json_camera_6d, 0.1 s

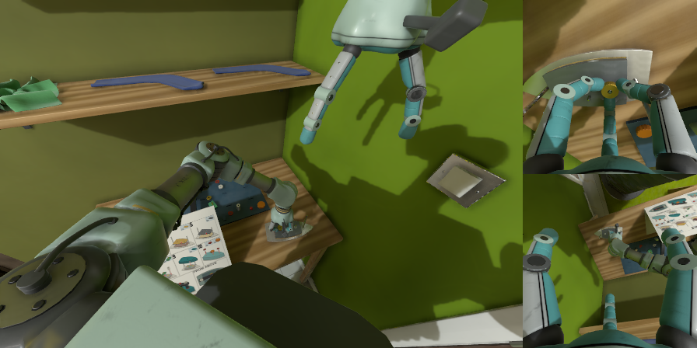R 130 -86 268, 0 72 70, -91 -29 30, 142, tips 0 -82 147, 71 41 147, -71 41 147. L 84 237 774, 0 71 70, -86 36 -36, 19, tips 0 18 146, 16 -8 146, -15 -9 146. Base. Camera 745, 0 -72 -70
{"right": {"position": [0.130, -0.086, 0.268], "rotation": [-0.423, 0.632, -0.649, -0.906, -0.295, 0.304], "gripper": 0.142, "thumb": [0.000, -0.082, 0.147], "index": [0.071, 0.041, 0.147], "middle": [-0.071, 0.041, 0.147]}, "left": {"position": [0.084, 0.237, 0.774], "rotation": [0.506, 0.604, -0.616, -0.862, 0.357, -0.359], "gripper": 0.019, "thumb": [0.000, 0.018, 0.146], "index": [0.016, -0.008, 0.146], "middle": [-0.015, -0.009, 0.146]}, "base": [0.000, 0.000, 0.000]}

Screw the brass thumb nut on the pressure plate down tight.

{"right": {"position": [0.130, -0.086, 0.269], "rotation": [-0.423, 0.632, -0.649, -0.906, -0.295, 0.303], "gripper": 0.142, "thumb": [0.000, -0.082, 0.147], "index": [0.071, 0.041, 0.147], "middle": [-0.071, 0.041, 0.147]}, "left": {"position": [0.084, 0.232, 0.768], "rotation": [0.823, 0.397, -0.406, -0.568, 0.577, -0.587], "gripper": 0.022, "thumb": [0.000, 0.020, 0.146], "index": [0.017, -0.009, 0.146], "middle": [-0.017, -0.010, 0.146]}, "base": [0.000, 0.000, 0.001]}
